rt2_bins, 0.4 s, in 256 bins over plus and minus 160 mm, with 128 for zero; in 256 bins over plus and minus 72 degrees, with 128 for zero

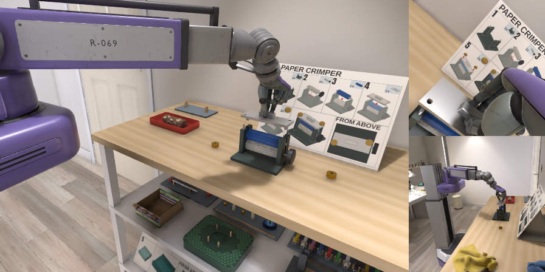R 604 -346 163, 0 0 -100, 99 -13 0, 11, tips 15 35 122, 23 61 122, 6 60 123, -8 26 73, -15 30 60. Base. Camera -155 -558 421, 79 45 -41, 50 -87 1

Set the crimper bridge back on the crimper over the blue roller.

0 127 129 120 129 128 131 255 128 128 128 128 128 128 128 128 128 128 128 128 128 128 128 128 128 128
